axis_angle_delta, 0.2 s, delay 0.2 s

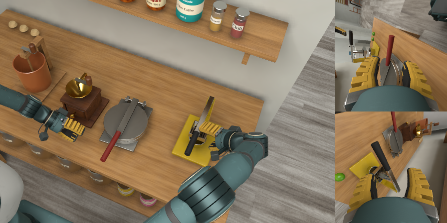R 593 -299 277, 24 73 -64, 17 62 77, 61. L 470 167 149, 10 -83 -55, -16 53 -83, 48. Camera 6 -337 1230, 54 18 -82, 39 -92 6

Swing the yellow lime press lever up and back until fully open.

right position: 0.9 0.6 -3.2; rotation: -0.20 -0.66 0.73 9.7; gripper: 6.0
left position: 0.0 0.0 0.0; gripper: 4.7
